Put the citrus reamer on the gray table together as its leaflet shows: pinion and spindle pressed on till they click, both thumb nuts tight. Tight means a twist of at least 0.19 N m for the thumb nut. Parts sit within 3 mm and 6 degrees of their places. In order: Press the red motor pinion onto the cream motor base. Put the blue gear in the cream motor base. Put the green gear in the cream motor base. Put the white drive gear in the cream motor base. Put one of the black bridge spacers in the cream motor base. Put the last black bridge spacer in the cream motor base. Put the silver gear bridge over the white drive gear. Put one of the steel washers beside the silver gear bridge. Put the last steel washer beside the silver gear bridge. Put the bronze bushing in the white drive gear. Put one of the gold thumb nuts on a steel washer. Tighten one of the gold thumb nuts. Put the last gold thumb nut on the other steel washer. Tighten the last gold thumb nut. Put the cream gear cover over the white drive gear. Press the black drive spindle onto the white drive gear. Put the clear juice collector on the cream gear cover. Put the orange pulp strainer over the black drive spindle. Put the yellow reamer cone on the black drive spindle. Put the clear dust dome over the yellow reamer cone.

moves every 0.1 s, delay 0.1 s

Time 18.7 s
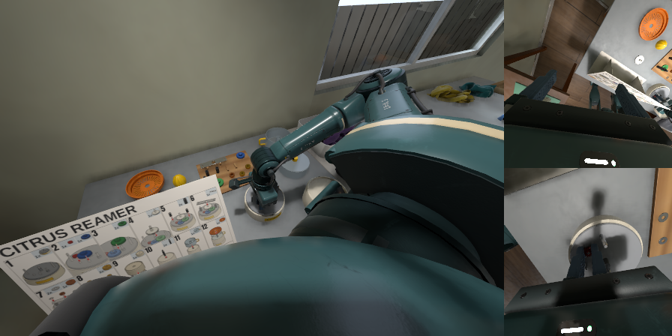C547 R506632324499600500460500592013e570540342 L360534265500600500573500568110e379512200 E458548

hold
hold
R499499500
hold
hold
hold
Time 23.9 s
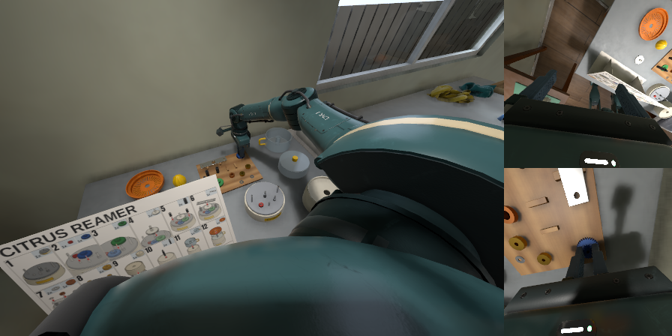C547 R486640399499600500457500590016e529552347 L360534265500600500573500568110e379512200 E458548

R501482497
R505476489
R509475478
R513475467
R516475459499501499500
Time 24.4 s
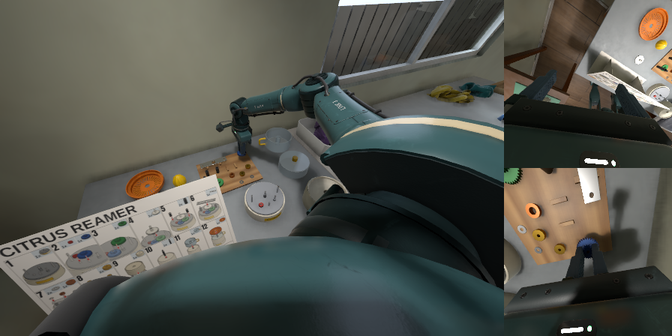C547 R489629390499600501457499590016e544542349 L360534265500600500573500568110e379512200 E458548

R518478453
R519480451e541484492
R520483451e538487490 Le500499500
R520486451500501500500
R520489450
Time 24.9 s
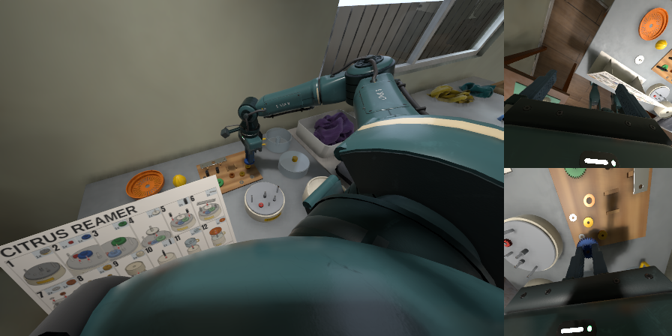C547 R499619364499600501458499591016e565535344 L360534265500600500573500568110e379512200 E458548

R520490450
R520492449499501499500
R520495450
R520499450
R519503453
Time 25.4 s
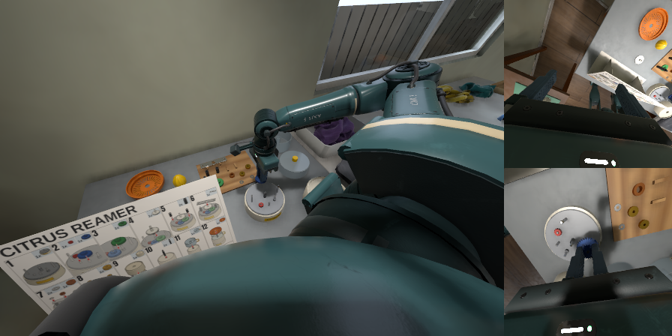C547 R509615337499600501460499591016e580536336 L360534265500600500573500568110e379512200 E458548

R515508463
R510512473
R505515486500501500500
R502516495
R501511499
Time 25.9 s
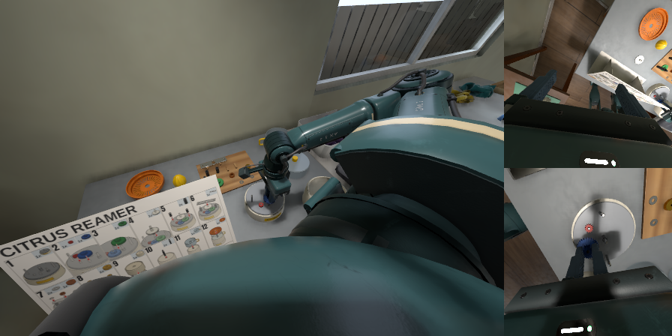C547 R514622325500600501460499592016e583538334 L360534265500600500573500568110e379512200 E458548

hold
hold
hold
R499501500
R499503500
R499505500
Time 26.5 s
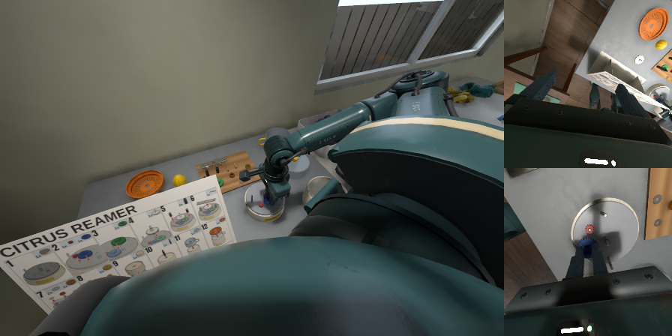C547 R514623325499600500460499592016e582539335 L360534265500600500573500568110e379512200 E458548

R500505500
R500505500499500500500
R500506500
R500506500
R500506500
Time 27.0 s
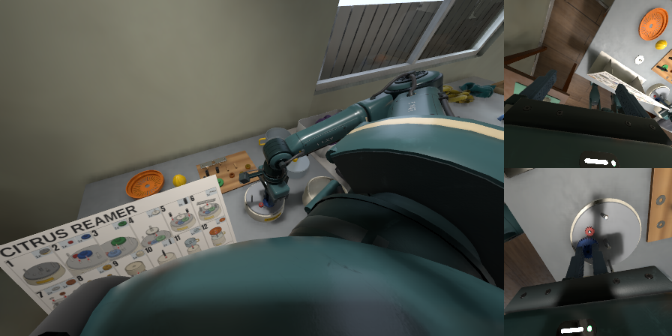C547 R514625325500600500460500592016e581539335 L360534265500600500573500568110e379512200 E458548

R500507500
R500498500500500500500
hold
hold
hold
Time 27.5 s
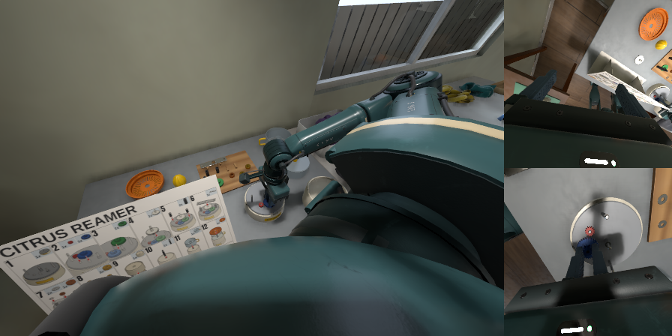C547 R514626325500600500460500592016e581539335 L360534265500600500573500568110e379512200 E458548

hold
hold
R499502500
R499503500
R499504500
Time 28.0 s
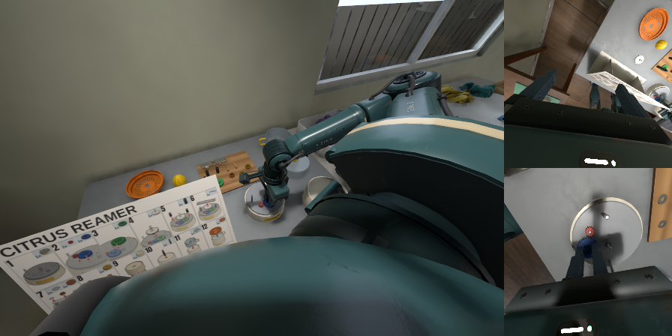C547 R514626325500600500460500592016e581539336 L360534265500600500573500568110e379512200 E458548

R499504500
R499505500
R499506500
R499506500
R499505500
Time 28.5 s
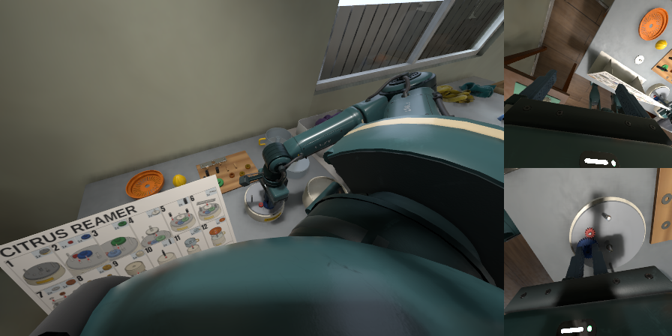C547 R514629325500600500460500592016e580540336 L360534265500600500573500568110e379512200 E458548

R499505500
R499504500
hold
hold
R500500500
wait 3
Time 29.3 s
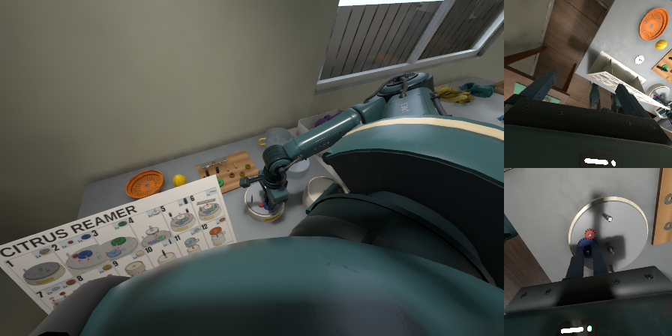C547 R514630325500600500460500592016e580540336 L360534265500600500573500568110e379512200 E458548

R500500500500500500515
R500500500500500500508
hold
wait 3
R500492500
R499482500
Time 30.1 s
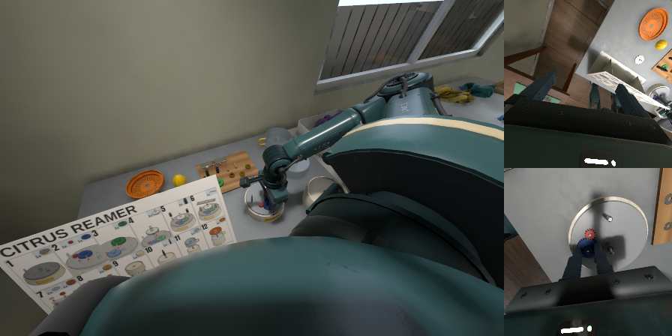C547 R514630325500600500460500592024e580540336 L360534265500600500573500568110e379512200 E458548

R498470501
R497463503500500500508
R490463507
R482466511500499499500
R473473517
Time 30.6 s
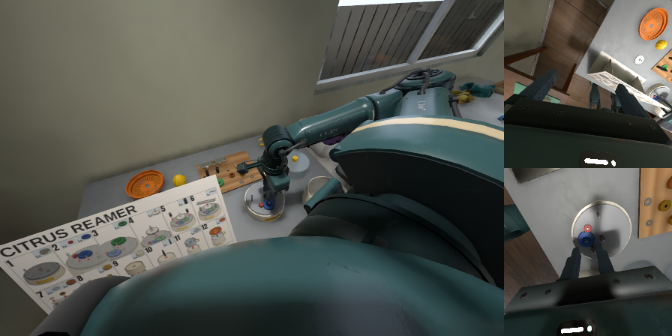C547 R510613327499600500460500592032e581537335 L360534265500600500573500568110e379512200 E458548

R465479522
R459489526500499500500e461490521
R457497527e455491520
R456506528500499500500e455497517
R457514527e455501514
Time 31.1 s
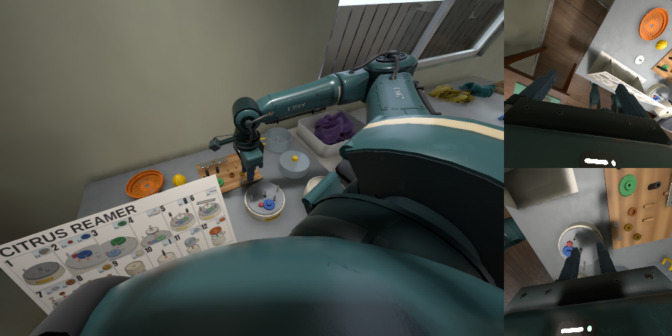C547 R490606340501600500459500591032e560533346 L360534265500600500573500568110e379512200 E458548

R459521526
R462526524500499501500
R465534522
R469538519
R477541515
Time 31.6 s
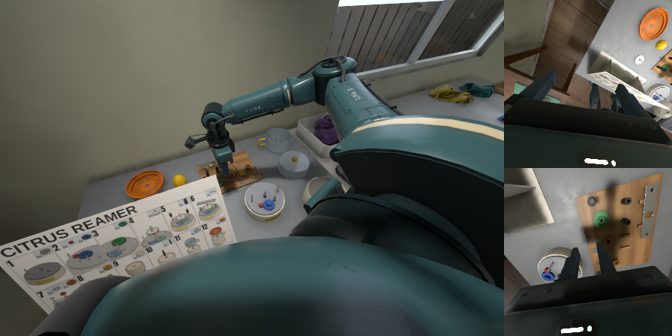C547 R470620353501600499458501591032e538540349 L360534265500600500573500568110e379512200 E458548

R484540511
R492533506
R497524503
R500513501
hold
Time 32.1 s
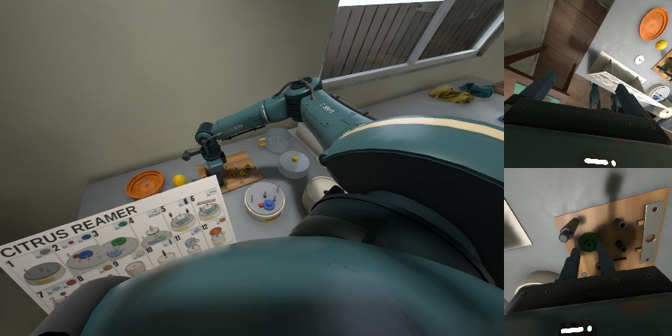C547 R464636357501600500458501591032e530548348 L360534265500600500573500568110e379512200 E458548

hold
hold
R500504501
R499509502
R499510501
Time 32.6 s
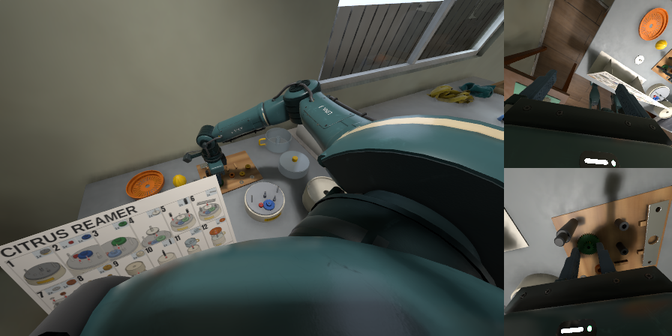C547 R464638357500600500458500591032e529549348 L360534265500600500573500568110e379512200 E458548

R499508500
R500505500
hold
R500500500500500501500
R500500500500500501468
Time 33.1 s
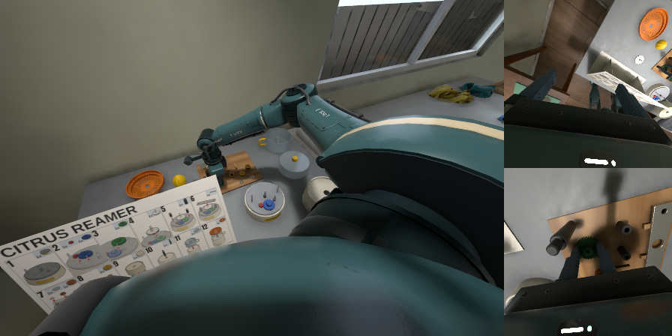C547 R463641357500600500457500590032e529550347 L360534265500600500573500568110e379512200 E458548

hold
hold
hold
hold
hold
R500491500
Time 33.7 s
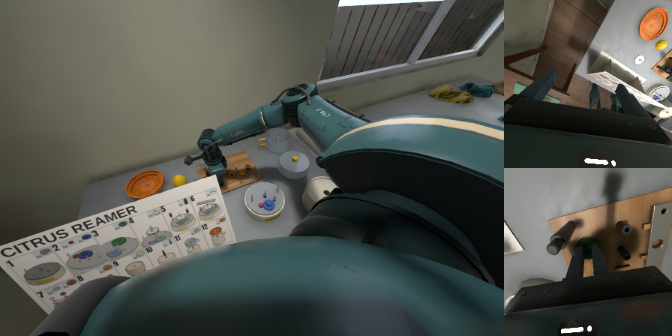C547 R463641357500600500457500590015e529550348 L360534265500600500573500568110e379512200 E458548

R502480500e505486503
R508469497
R516463492
R526461488
R533463484500500499500
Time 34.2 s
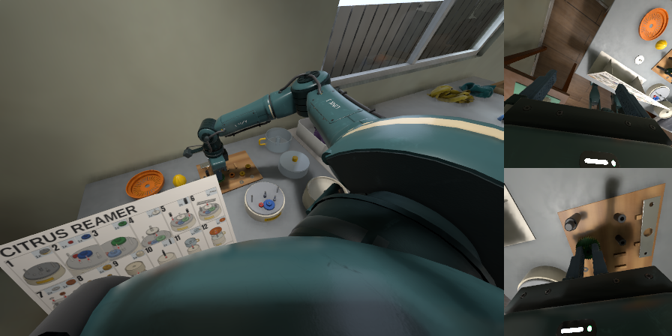C547 R468626355499600500458499591015e539540349 L360534265500600500573500568110e379512200 E458548

R539468482
R542473480
R545478479500501499500
R547482478
R548488478
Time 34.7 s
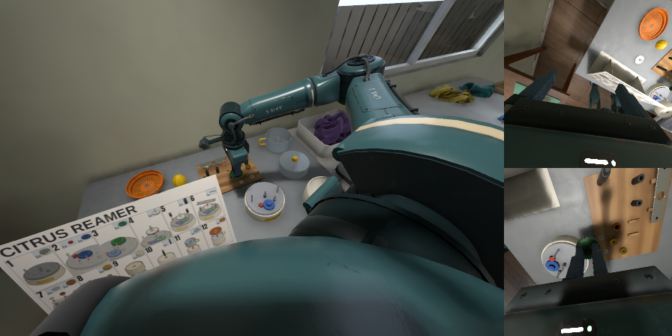C547 R490611345499600501458499591015e565535344 L360534265500600500573500568110e379512200 E458548

R548494477
R546503478499501499500
R544510479
R536518483500501500500
R525523488
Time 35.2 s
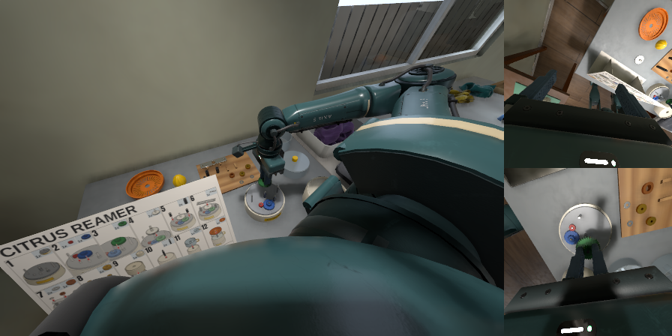C547 R514611333500600500460500591015e588538330 L360534265500600500573500568110e379512200 E458548

R514523494
R506520498
R502512499
hold
hold
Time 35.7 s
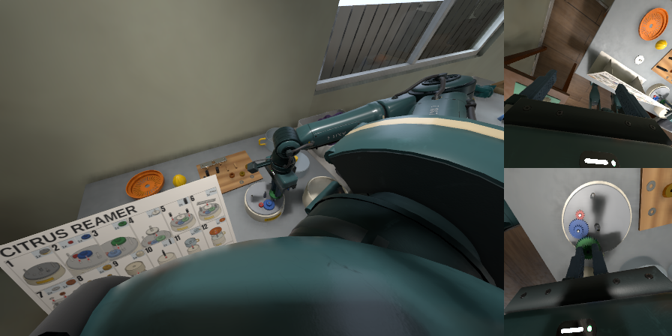C547 R519621330500600500460500592015e589538329 L360534265500600500573500568110e379512200 E458548

hold
hold
R499502500
R499504499
R500505499499501500500
R500505500
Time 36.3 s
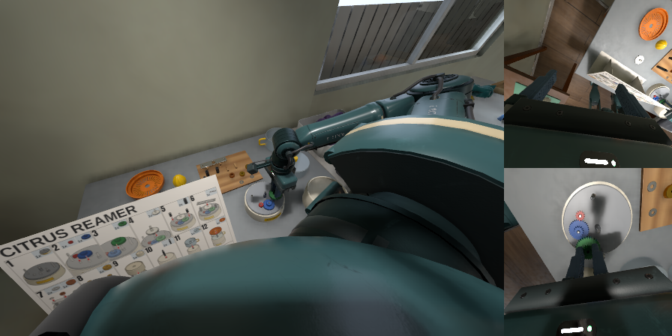C547 R519622330500600500460500592015e589539329 L360534265500600500573500568110e379512200 E458548

R500505500
R500505500
R500505500
R500505500
R500505500
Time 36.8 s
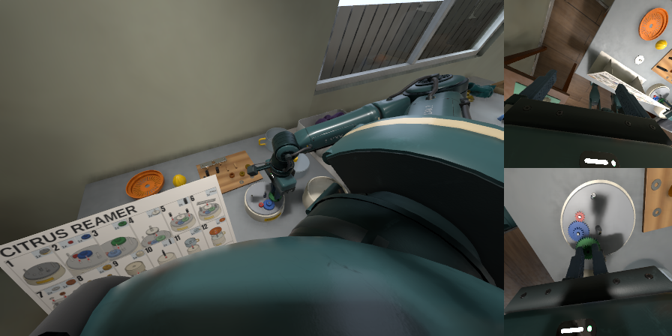C547 R519625330500600499461500592015e588539330 L360534265500600500573500568110e379512200 E458548

R500505500
R500505500
R500505500
R500505500
R500504500
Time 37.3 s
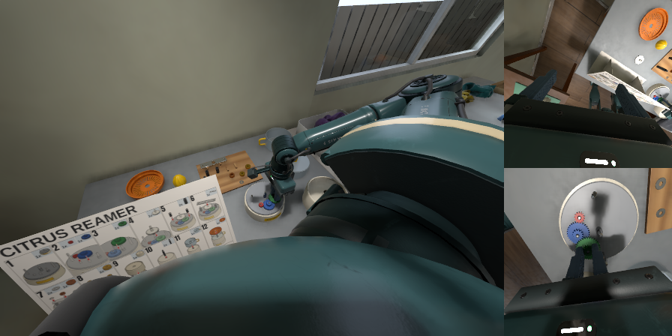C547 R519627330500600499460500592015e587539331 L360534265500600500573500568110e379512200 E458548

R499503500
hold
hold
R500500500
hold
hold
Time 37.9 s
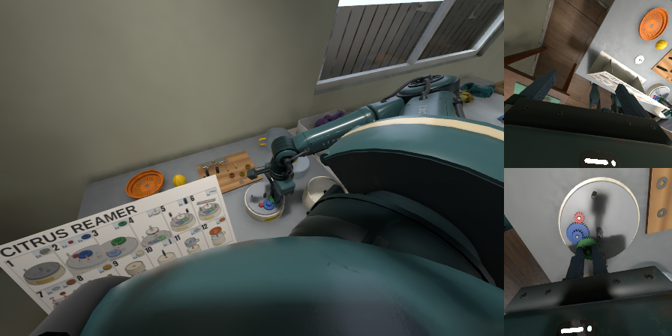C547 R519628330500600499461500592015e587540331 L360534265500600500573500568110e379512200 E458548

hold
R500500500500500500514
R500500500500500500508
hold
hold
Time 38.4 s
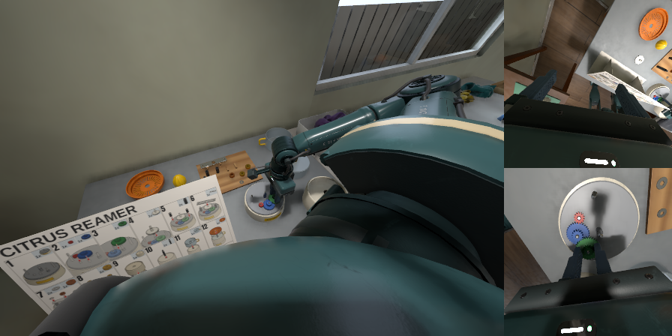C547 R519628330500600499460500592023e587540331 L360534265500600500573500568110e379512200 E458548

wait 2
R500493500
R500484500
R498475501
R495470502500500500506
R488470506
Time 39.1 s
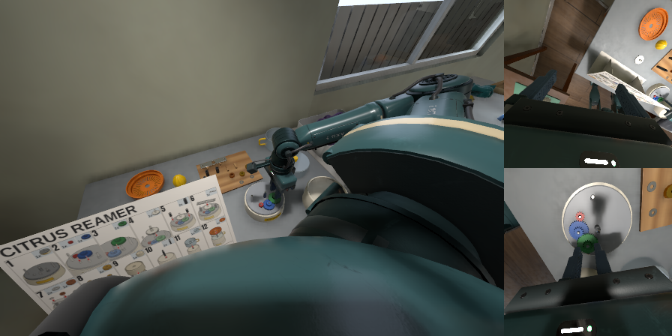C547 R518618330499600500461500592026e589538329 L360534265500600500573500568110e379512200 E458548

R478473511
R467477515500499499500
R459481517
R454485517e456493528
R452489515e452493524
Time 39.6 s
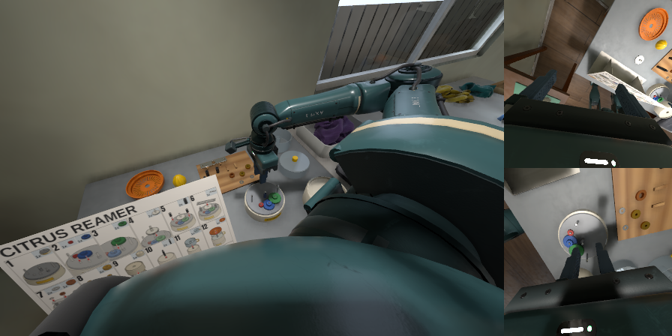C547 R503607337500600500460500592029e578537337 L360534265500600500573500568110e379512200 E458548

R450494512e450495521
R449497508e449497517
R448500505e448497513
R448502501
R449505497
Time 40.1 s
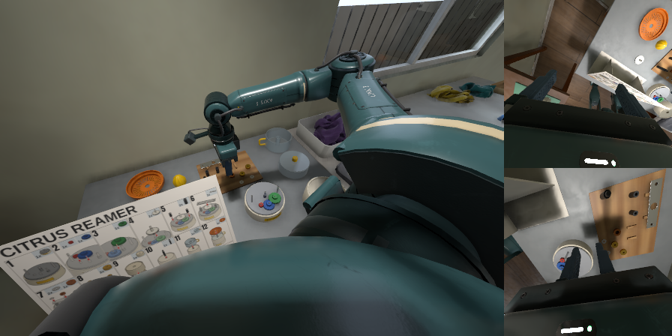C547 R475605342501600500460500592029e551534348 L360534265500600500573500568110e379512200 E458548

R450508493
R451511490
R451514487
R453517484
R455519481
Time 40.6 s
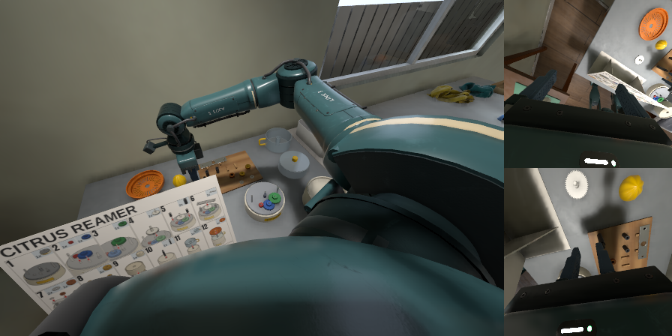C547 R446612337501600500460500592029e518539347 L360534265500600500573500568110e379512200 E458548

R458522480
R461526479
R468529481
R475530484
R485526490
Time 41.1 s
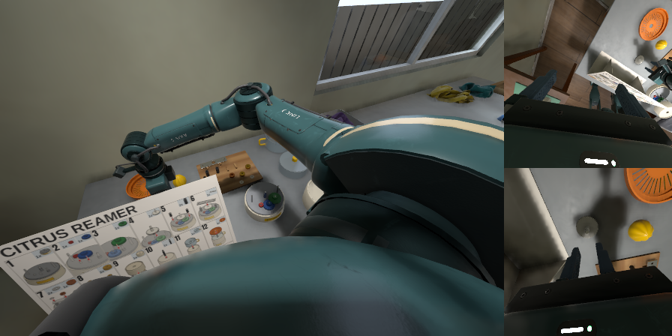C547 R427625326501600501460500592029e497548337 L360534265500600500573500568110e379512200 E458548

R493520495
R498511499
hold
hold
R501500500499501500500
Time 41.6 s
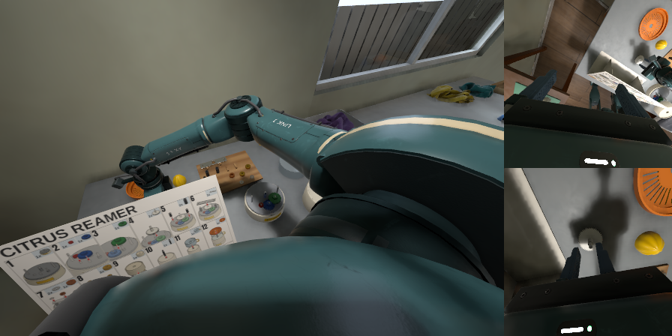C547 R425631325500600501460499592029e495551335 L360534265500600500573500568110e379512200 E458548

hold
R500500500500500500500
R500501500
R500506502
R500512504
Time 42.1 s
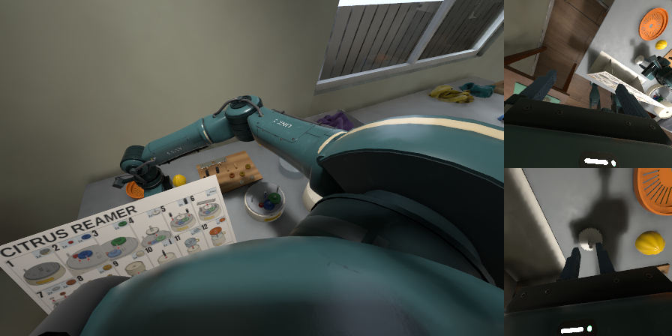C547 R425632325500600500460500592029e495552335 L360534265500600500573500568110e379512200 E458548

R500517504
R500520503
R500519501
R500514500
R500508500
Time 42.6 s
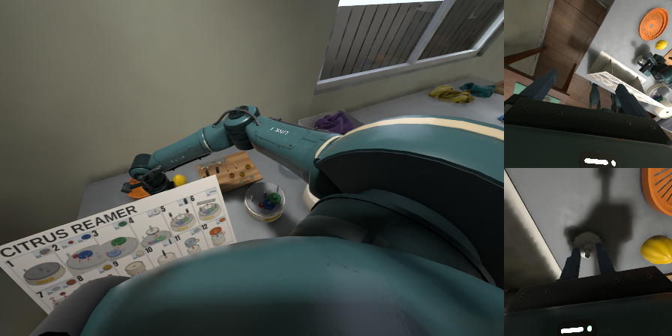C547 R425641327500600500460500592029e494557333 L360534265500600500573500568110e379512200 E458548

hold
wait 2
R500501500
R500503500
R500506500
R500506500
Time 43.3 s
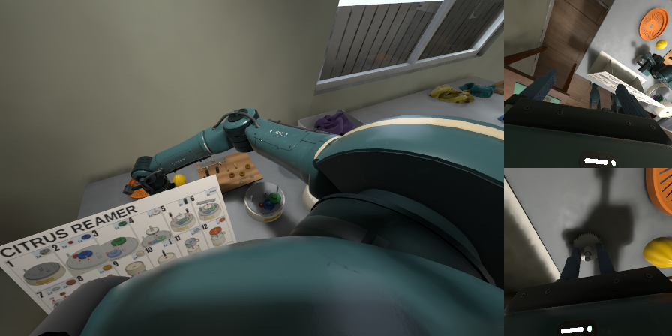C547 R425642327500600500460500592029e494558332 L360534265500600500573500568110e379512200 E458548

R500505500
R500500500
hold
hold
hold
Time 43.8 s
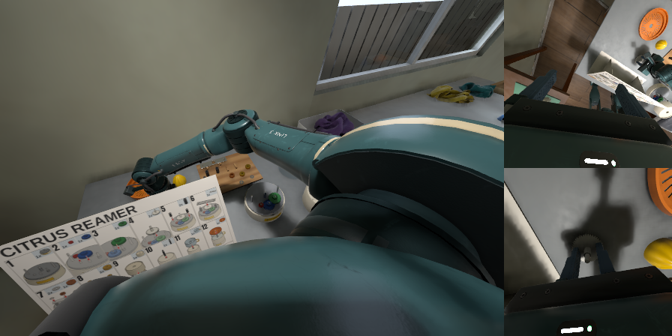C547 R425643327500600501460500592029e494558332 L360534265500600500573500568110e379512200 E458548

hold
hold
hold
R500499500500500500470
hold
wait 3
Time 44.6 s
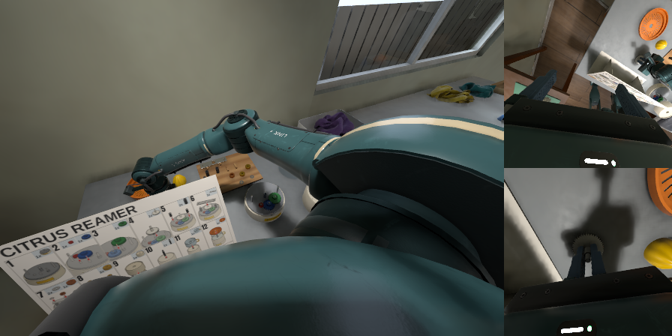C547 R425643327500600500460500592011e494558332 L360534265500600500573500568110e379512200 E458548

hold
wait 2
Re498496500
R500501499e494487500
Re491481499
Re490480498
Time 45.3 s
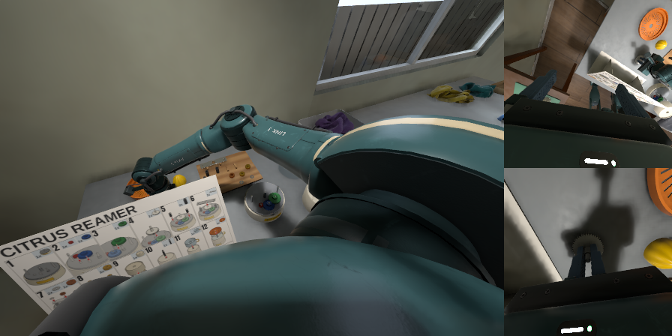C547 R425643327500600500460500592011e492554332 L360534265500600500573500568110e379512200 E458548

R500501499e488479496
Re488481495
R501501499e488483494
Re488484493
Re491488494
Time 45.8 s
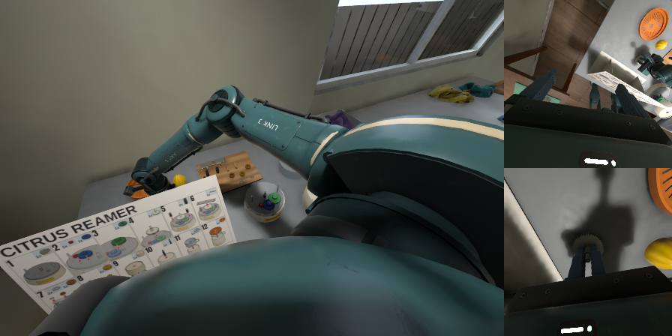C547 R425643327500600500460499592011e487545330 L360534265500600500573500568110e379512200 E458548

hold
hold
R500493500
R501482500e507492507
R502468501e516489514
